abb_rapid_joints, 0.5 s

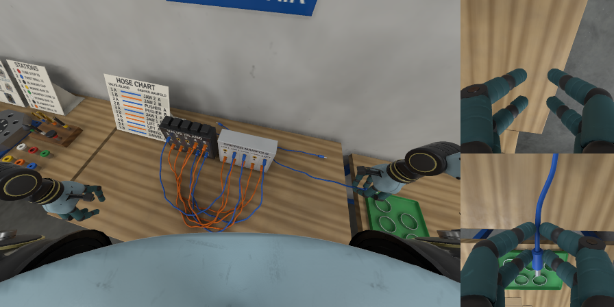R joints 9 118 -49 123 95 -43 30, 287 -460 1052, 1 -1 -100, 97 -23 1, 2, tips 19 -9 130, 19 10 130, -19 12 131, -19 -12 131. L joints 15 127 -62 134 94 -36 12, 227 450 1060, 0 0 -100, -100 7 0, 22, tips 19 19 131, 19 -19 131, -19 -19 131, -19 19 131. Torso joints 892. Base. Head 0 60. Camera 118 1 1576, 51 0 -86, 0 -100 0
T_ROB_R: MoveAbsJ [8.8,117.7,-49.4,123.2,95.1,-43.3,30.2], vmax, fine, tool0;
T_ROB_R: g_MoveTo 2.4;
T_ROB_R: Set_thumb [19.0,-8.6,130.1];
T_ROB_R: Set_index [18.6,10.0,130.2];
T_ROB_R: Set_middle [-18.6,12.4,130.7];
T_ROB_R: Set_ring [-18.6,-12.1,130.9];
T_ROB_L: MoveAbsJ [14.9,127.4,-62.1,133.5,93.7,-36.0,11.7], vmax, fine, tool0;
T_ROB_L: g_MoveTo 21.9;
T_ROB_L: Set_thumb [18.7,18.9,131.1];
T_ROB_L: Set_index [18.6,-19.2,130.9];
T_ROB_L: Set_middle [-18.6,-18.8,130.9];
T_ROB_L: Set_ring [-18.6,19.3,130.5];
Set_torso [892.2];
Set_base [0.0,0.0,0.0];
Set_head [0.1,59.5];

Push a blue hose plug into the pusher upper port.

T_ROB_R: MoveAbsJ [9.7,119.9,-52.2,125.0,96.1,-41.4,28.5], vmax, fine, tool0;
T_ROB_R: g_MoveTo 0.0;
T_ROB_R: Set_thumb [19.0,5.2,123.2];
T_ROB_R: Set_index [18.6,-10.9,119.3];
T_ROB_R: Set_middle [-18.6,-11.3,118.7];
T_ROB_R: Set_ring [-18.6,11.6,118.9];
T_ROB_L: MoveAbsJ [15.0,127.5,-62.2,133.5,93.7,-36.0,11.6], vmax, fine, tool0;
T_ROB_L: g_MoveTo 22.4;
T_ROB_L: Set_index [18.6,-19.9,130.8];
T_ROB_L: Set_middle [-18.6,-19.6,130.7];
T_ROB_L: Set_ring [-18.6,19.9,130.6];
